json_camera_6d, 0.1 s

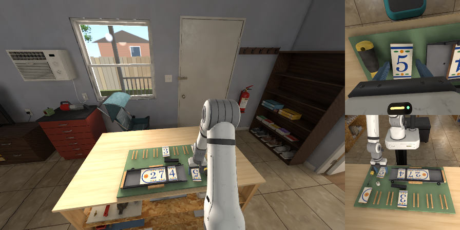R 158 392 785, -2 87 49, -100 3 -9, 72. Camera 749, 0 -88 -48
{"arm": {"position": [0.158, 0.392, 0.785], "rotation": [0.094, 0.491, -0.866, -0.995, 0.033, -0.090], "gripper": 0.072}}

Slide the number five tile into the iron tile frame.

{"arm": {"position": [0.158, 0.392, 0.786], "rotation": [0.095, 0.491, -0.866, -0.995, 0.033, -0.090], "gripper": 0.045}}
